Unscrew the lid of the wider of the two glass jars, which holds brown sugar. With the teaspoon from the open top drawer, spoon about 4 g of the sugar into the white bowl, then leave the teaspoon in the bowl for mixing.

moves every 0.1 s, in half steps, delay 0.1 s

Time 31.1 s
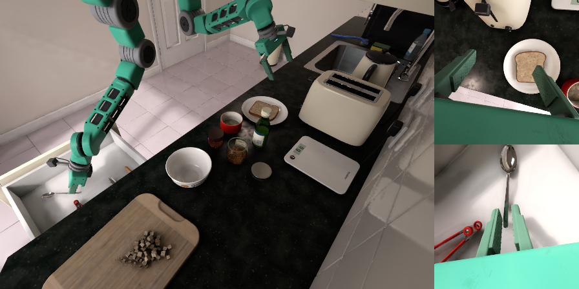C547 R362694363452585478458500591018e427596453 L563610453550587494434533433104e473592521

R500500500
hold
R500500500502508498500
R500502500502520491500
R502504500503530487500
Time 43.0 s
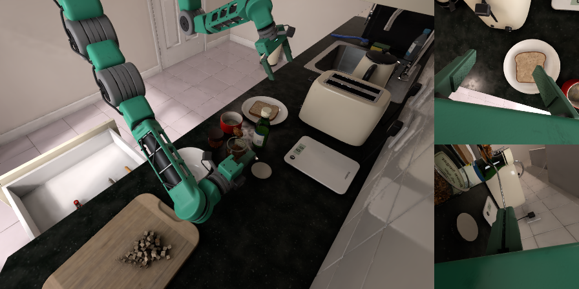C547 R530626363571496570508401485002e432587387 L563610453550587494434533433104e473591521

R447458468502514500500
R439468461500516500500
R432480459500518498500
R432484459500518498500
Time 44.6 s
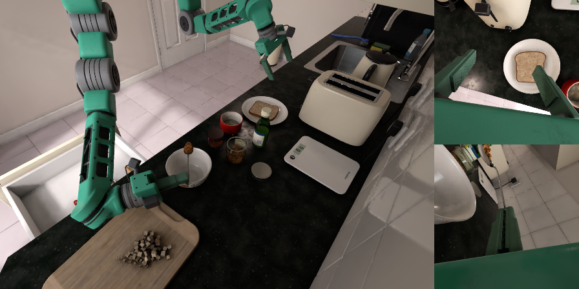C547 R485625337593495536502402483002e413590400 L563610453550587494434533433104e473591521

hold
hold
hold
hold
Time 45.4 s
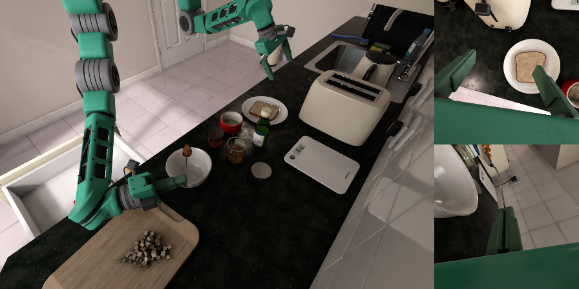C547 R485626336594497535501401489002e413591400 L563610453550587494434533433104e473591521

R500526498469500498500
R500528500465500499500
R500528502463500499500
R499526506463500497500
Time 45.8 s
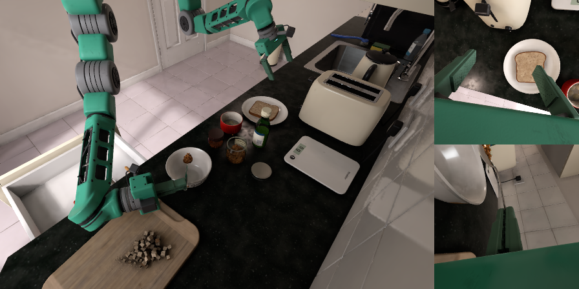C547 R485631336594503535499401510002e413592400 L563610453550587494434533433104e473591521

R499518506461500498500
R499510506461500498500
R499504506459500498500
R500500508461500498500
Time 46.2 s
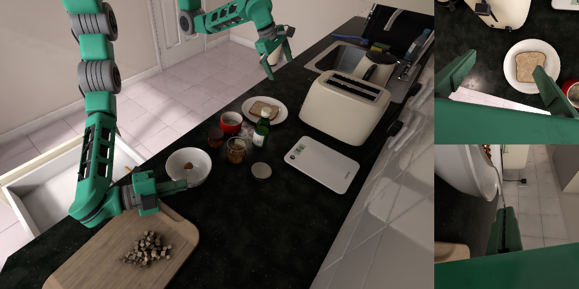C547 R484634337594510533498406535002e412593403 L563610453550587494434533433104e473591521

R500496510459500498500
R500494512458500496500
R499492515458500496500
R499488516460500496500
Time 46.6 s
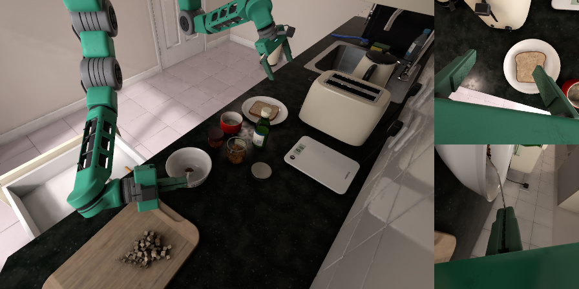C547 R484633340594517530496419559002e411594410 L563610453550587494434533433104e473591521

R500484518461500498500e493492544 Le500502500
R500482520461500498500
R498486519463500497500
R498492513471500498500
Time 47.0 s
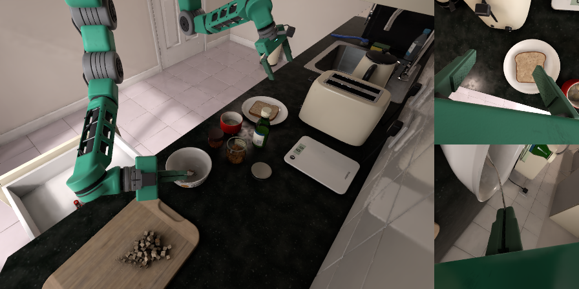C547 R484630343594523524495437578002e410592418 L563610453550587494434533433104e473592521

R498504500487500498500
R502512487504500499500
R501522477518500500500
R503524473525500501500
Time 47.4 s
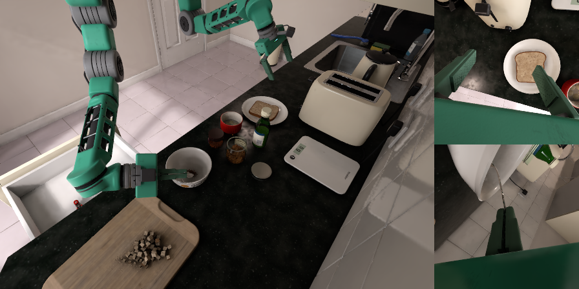C547 R484632342594523524495439579002e410593417 L563610453550587494434533433104e473592521

R501522475523500503500
R501516484517500503500
R500508492
hold
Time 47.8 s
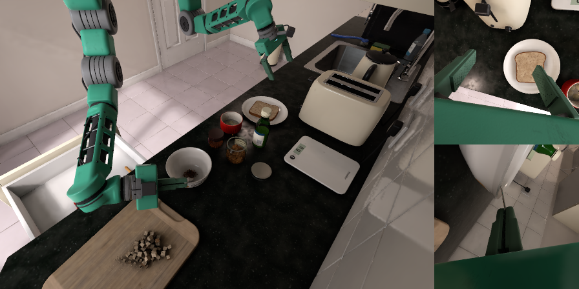C547 R484635338594521527495430571002e411593411 L563610453550587494434533433104e473592521

hold
R500500500
hold
R500500500500500500514
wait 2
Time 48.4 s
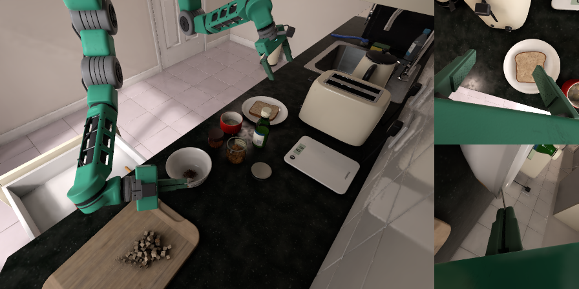C547 R484635338594521527496430571002e411593411 L563610453550587494434533433104e473592521

hold
hold
hold
hold
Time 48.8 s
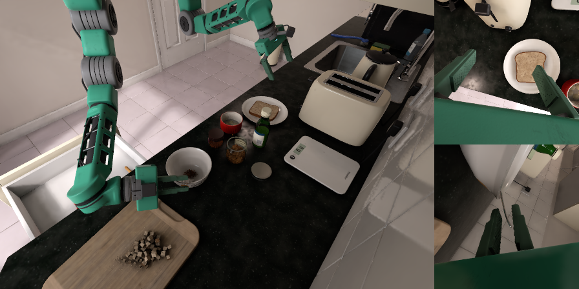C547 R484635338594521527496430571020e411593411 L563610453550587494434533433104e473592521

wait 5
R496500499
R485498495
R472492491
R459482488
R452466487
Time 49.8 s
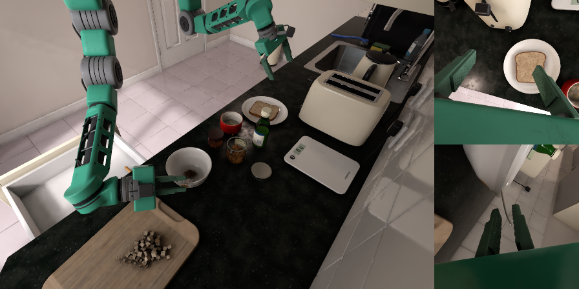C547 R481634337594521527496430571020e411593410 L563610453550587494434533433104e473592521

R452444487
R457422488500500500540
R461404490500500500540
R467396490502500500540
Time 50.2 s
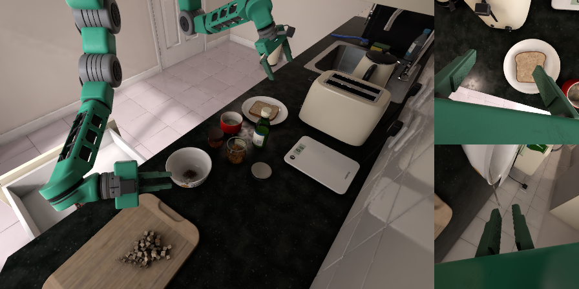C547 R472623335594521526496430571020e410590411 L563610453550587494434533433104e473592521

R472394493502498500540
R478406494500498500540
R485428495500500500540
R491456498500500498540
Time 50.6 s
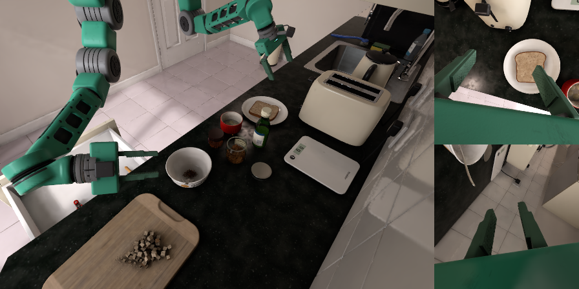C547 R467604334594521526496429571048e410586411 L563610453550587494434533433104e473592521

R496478499502500498540
R500492500500498498540
R500498500500500500534
hold
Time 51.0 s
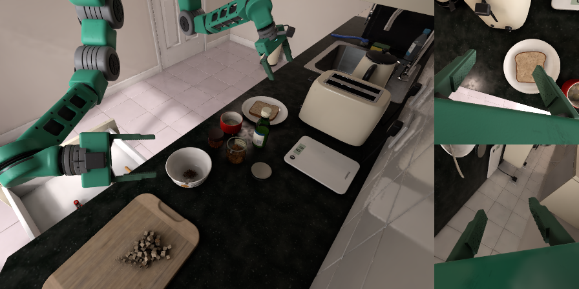C547 R467600333594520527495429571084e410586411 L563610453550587494434533433104e473592521

hold
hold
hold
hold
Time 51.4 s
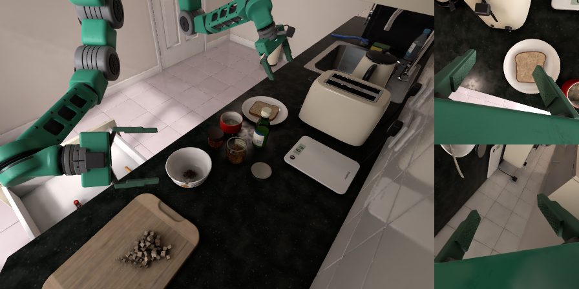C547 R467600333594521526496429571104e410586411 L563610453550587494434533433104e473592521

hold
hold
hold
hold
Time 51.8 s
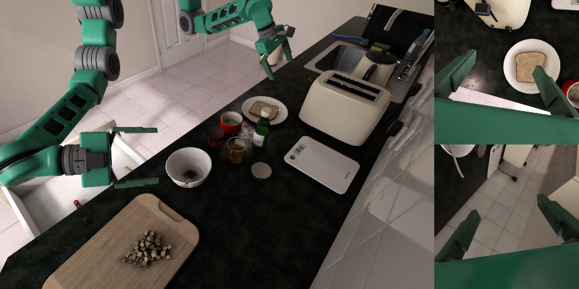C547 R467600333594521526496429571104e410586411 L563610453550587494434533433104e473592521

hold
hold
hold
hold
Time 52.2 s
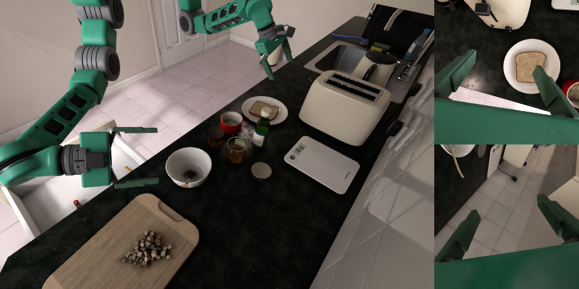C547 R467600333594521526496429571104e410586411 L563610453550587494434533433104e473592521

done
